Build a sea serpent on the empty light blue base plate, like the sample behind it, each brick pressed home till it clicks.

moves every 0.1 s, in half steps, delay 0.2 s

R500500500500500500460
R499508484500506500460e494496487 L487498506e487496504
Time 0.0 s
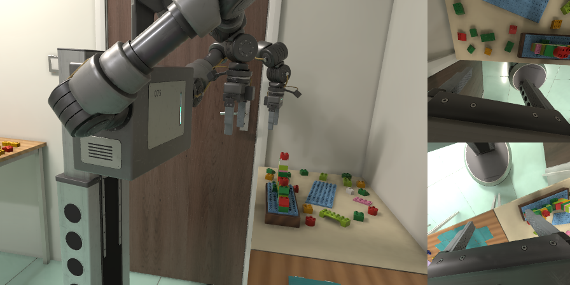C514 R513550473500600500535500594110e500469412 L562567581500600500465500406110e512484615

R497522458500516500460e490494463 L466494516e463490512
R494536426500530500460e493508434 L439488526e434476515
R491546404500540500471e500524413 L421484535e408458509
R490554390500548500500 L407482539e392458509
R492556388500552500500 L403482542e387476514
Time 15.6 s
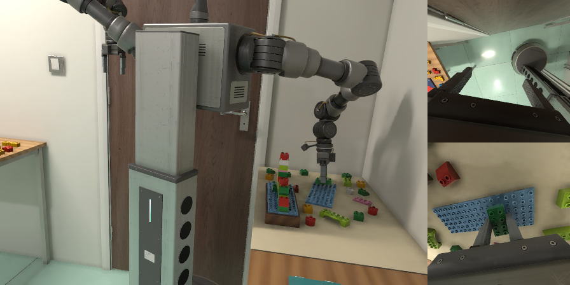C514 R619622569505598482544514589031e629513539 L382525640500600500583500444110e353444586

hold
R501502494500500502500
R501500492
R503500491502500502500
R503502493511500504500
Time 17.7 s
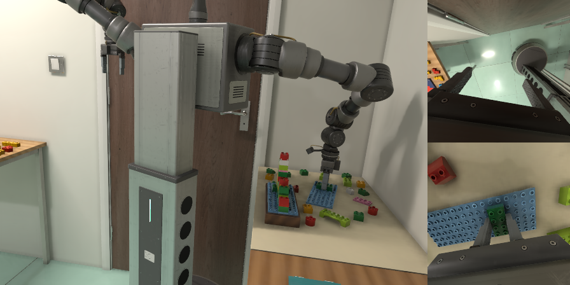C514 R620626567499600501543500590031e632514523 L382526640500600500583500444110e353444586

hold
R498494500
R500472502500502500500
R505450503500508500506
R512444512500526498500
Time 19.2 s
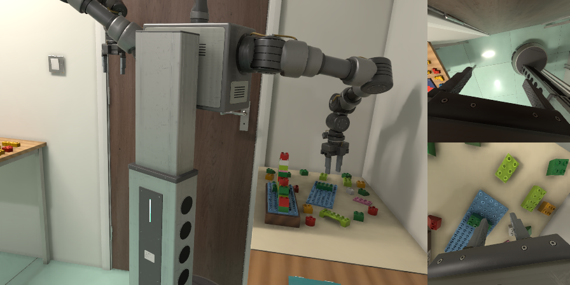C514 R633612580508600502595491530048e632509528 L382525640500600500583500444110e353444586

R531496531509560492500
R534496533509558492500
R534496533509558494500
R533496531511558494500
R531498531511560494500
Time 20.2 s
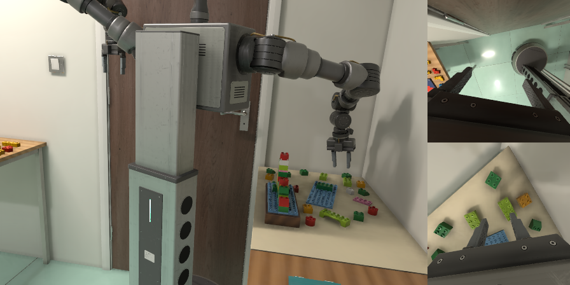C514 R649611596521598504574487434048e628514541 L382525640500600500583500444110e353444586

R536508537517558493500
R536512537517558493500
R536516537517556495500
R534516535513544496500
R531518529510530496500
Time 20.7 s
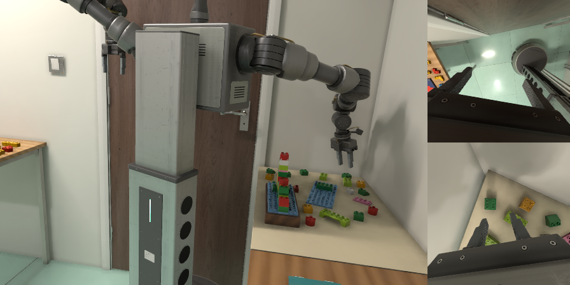C514 R658613606528596505529496404048e624519550 L382525640500600500583500444110e353444586

R519512519506514497500
hold
hold
hold
hold
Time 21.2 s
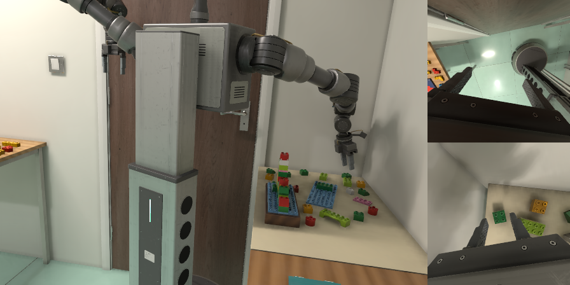C514 R662615610530595505516500401048e620522555 L382526640500600500583500444110e353444586

R502516502
R503532504
R501544504
R502544502
R500540500
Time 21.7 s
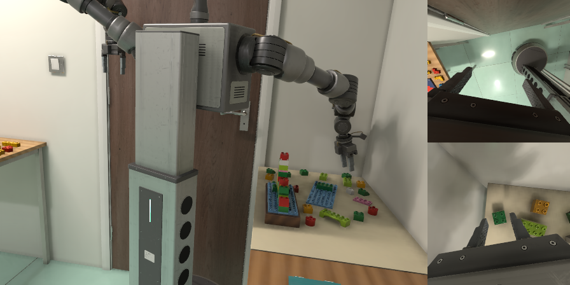C514 R663619610530595505516500401048e618525558 L382525640500600500583500444110e353444586

R502528500
R500516500
hold
hold
R500500500500498498460
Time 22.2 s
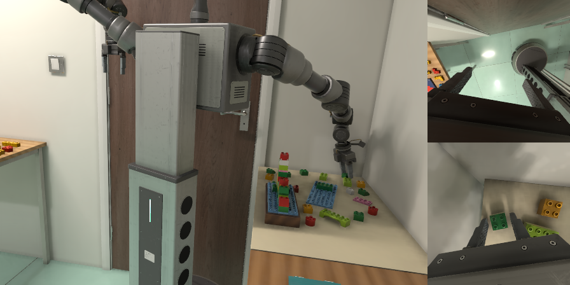C514 R663627610530595505516500401048e615530561 L382525640500600500583500444110e353444586

R500500500500498500460
R500500500500500500460
hold
R500498500500500500468
hold
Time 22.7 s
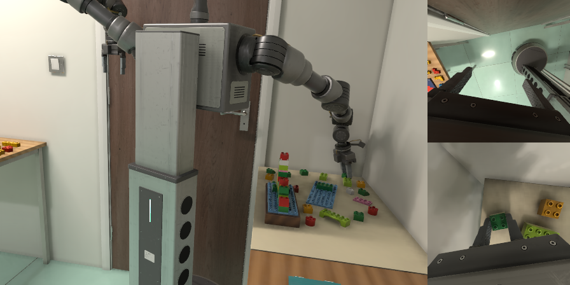C514 R663627610531595505516500401031e615530560 L382525640500600500583500444110e353444586

hold
R500500500
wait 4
R498474500
R495448495500496500500
R477432473499484504500
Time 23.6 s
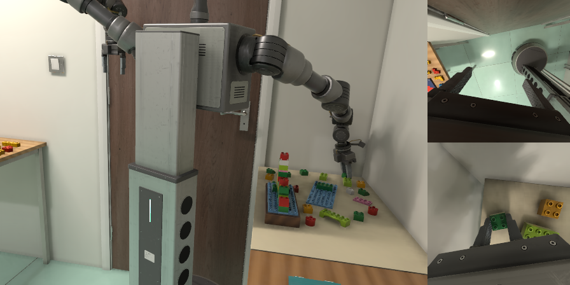C514 R663625610530595505517500401031e616529560 L382526640500600500583500444110e353444586

R453442445496472511500
R435462423496462515500
R427482415496458515500e544466381
R422496409498454514500
R418502410498452514500
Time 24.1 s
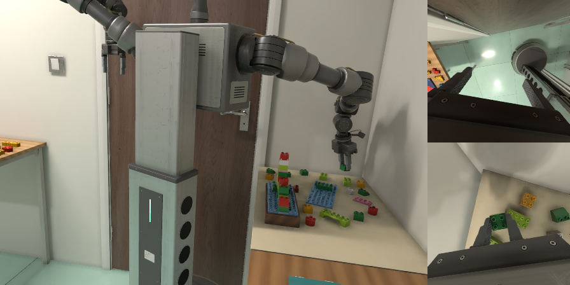C514 R652613597523597510539500408031e628519537 L382525640500600500583500444110e353444586

R418502410500450514500
R419502412502450514500
R420502408504450513500
R420504410504454513500
R420508410506456511500
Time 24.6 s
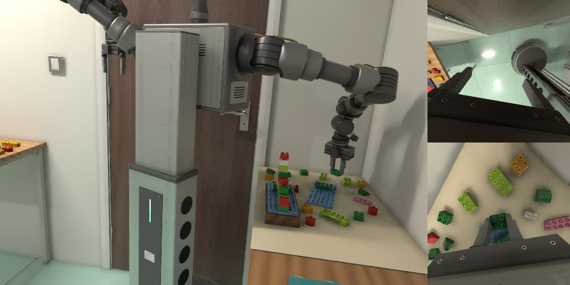C514 R633613576508598516572506431031e632515511 L382525640500600500583500444110e353444586

R423512415506458509500
R440522431505468507500
R458530452505480505500
R478524475503490504500
R492512491
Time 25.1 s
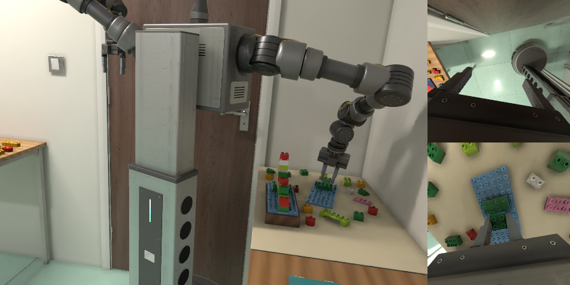C514 R617617558495598521588514455031e630515493 L382525640500600500583500444110e353444586

hold
hold
hold
R500508500e501500508
R502518502500502498500e502504512
R502522502
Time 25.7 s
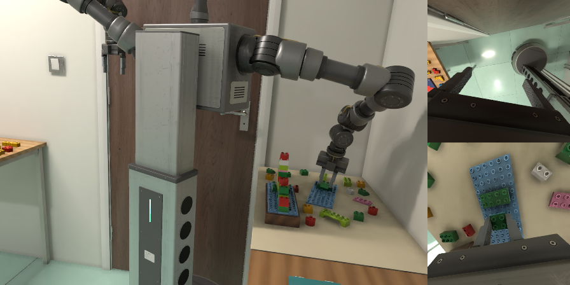C514 R616619557494598521589515457031e630515492 L382525640500600500583500444110e353444586

R500520502
R500516502
R500512500
R498504498
R496500499
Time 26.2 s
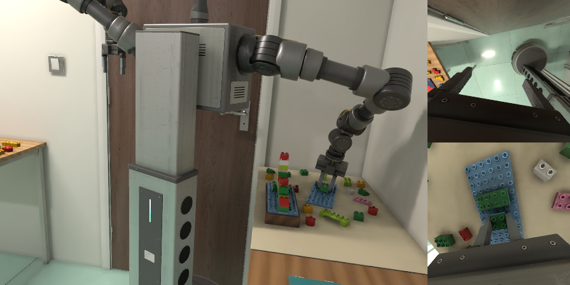C514 R617623557495598521589514456031e630517494 L382525640500600500583500444110e353444586

R494500499
R493500497502500498500
R491500497504500489500
R493500497507500481500
R494504499508500476500
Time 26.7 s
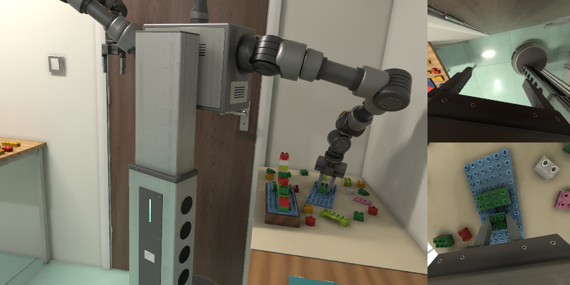C514 R615624557496598522589513456031e630518493 L382525640500600500583500444110e353444586

R496506499508500476500
R498510498507500483500
R498514498505500491500
R500520498
R500522498498500500500
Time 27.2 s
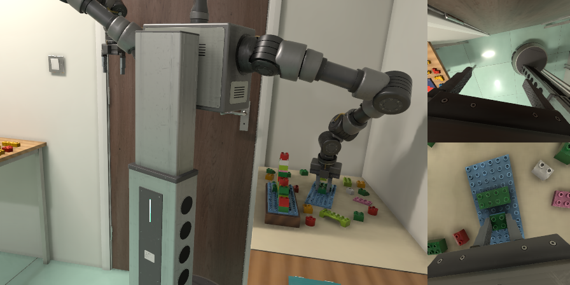C514 R614624557513595528590500456031e629520491 L382525640500600500583500444110e353444586

hold
R500520498
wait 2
R500512498
R500504498498500500511
hold
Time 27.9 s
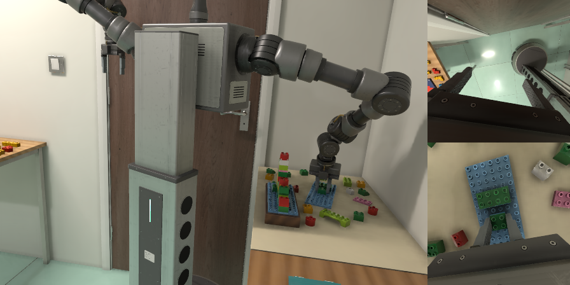C514 R614625557514595529590500456031e629520491 L382526640500600500583500444110e353444586

R500502500
hold
R500494500
R500472500
R507450503500506502506
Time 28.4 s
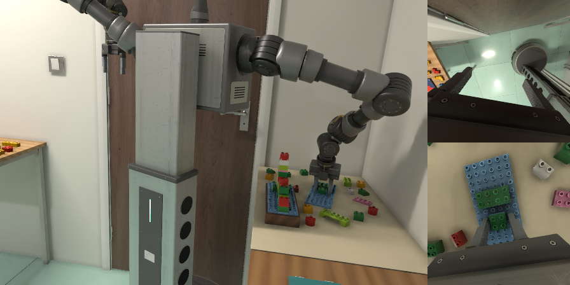C514 R614625556514595528590500456042e629520491 L382525640500600500583500444110e353444586

R529440514496524503500
R551444526494542503500
R567458536494554501500e516482558
R573474539494556501500
R573488539494556499500
